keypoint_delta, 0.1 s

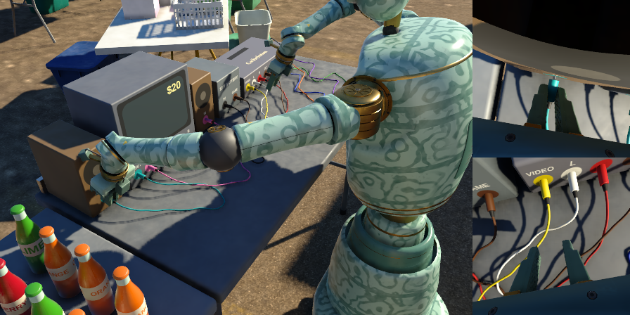R 104 725 1457, -32 92 20, 53 0 84, 32. L -375 758 871, -30 92 23, 57 -1 82, 11. Base. Camera 804, -3 59 81, 100 4 0

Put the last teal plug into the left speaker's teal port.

R499501500500500501500500501 L492501506492499491505499509
